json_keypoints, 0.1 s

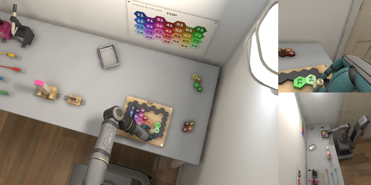R 379 -132 829, 37 -39 -84, -70 -72 3, 13, tips 13 21 104, 12 56 106, 6 38 58. Base. Camera 133 -147 2144, 29 8 -95, 26 -96 0
{"arm": {"points": [334.1, -84.8, 930.2, 390.0, -120.1, 828.7, 367.0, -143.7, 829.6], "thumb": [13.0, 21.4, 104.1], "index": [12.3, 56.3, 105.8], "middle": [5.8, 37.7, 58.0]}, "base": [0.0, 0.0, 0.000]}

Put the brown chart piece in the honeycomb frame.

{"arm": {"points": [334.1, -86.5, 942.1, 391.3, -120.4, 840.5, 366.1, -146.4, 841.5], "thumb": [13.0, 19.3, 104.1], "index": [13.3, 59.0, 104.8], "middle": [4.8, 38.0, 59.5]}, "base": [-0.1, -0.1, 0.000]}
